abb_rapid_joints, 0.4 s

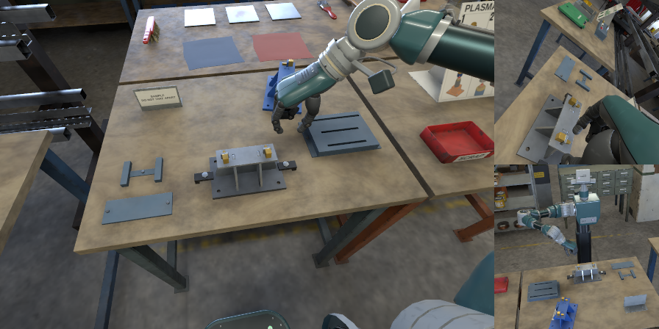R joints 110 66 -106 108 125 -63 -50, 463 -169 194, 1 0 -100, 10 100 0, 17, tips 15 24 124, 16 69 125, 6 43 74, -10 40 66, -21 39 60. Torso joints 723. Base. Head -10 54. Camera 125 -17 555, 58 -10 -81, -17 -99 0
MoveAbsJ [110.1,65.5,-106.5,108.2,125.2,-63.1,-49.7], vmax, fine, tool0;
g_MoveTo 17.0;
Set_thumb [15.2,24.2,124.5];
Set_index [15.6,69.0,125.1];
Set_middle [6.5,43.4,73.9];
Set_ring [-9.7,40.2,65.7];
Set_little [-21.0,38.9,59.5];
Set_torso [722.9];
Set_base [0.0,0.0,0.0];
Set_head [-9.7,53.9];

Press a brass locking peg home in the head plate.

Stop;
